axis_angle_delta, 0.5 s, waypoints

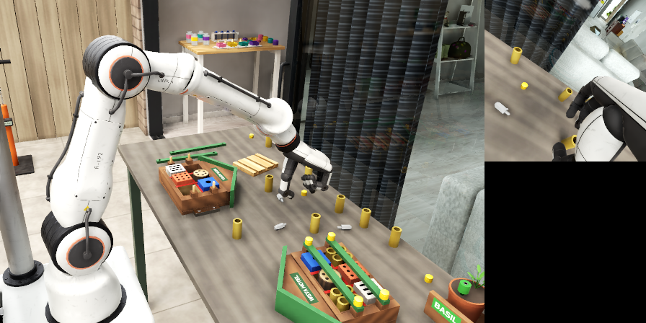R 678 82 94, -1 0 -100, 100 -5 -1, 32, tips 22 29 161, 23 102 158, 9 62 106, -14 57 94, -30 55 84. Base. Camera 16 -785 720, 42 79 -44, 89 -45 4

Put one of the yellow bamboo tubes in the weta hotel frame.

position: 13.6 -15.3 -0.9; rotation: -0.02 -0.23 -0.97 2.8; gripper: 2.7; thumb: 0.1 0.4 -0.7; index: 0.0 -0.1 -0.2; middle: 0.0 0.0 0.0; ring: 0.0 0.0 0.0; little: 0.1 0.0 0.0
base: 0.0 0.0 0.0
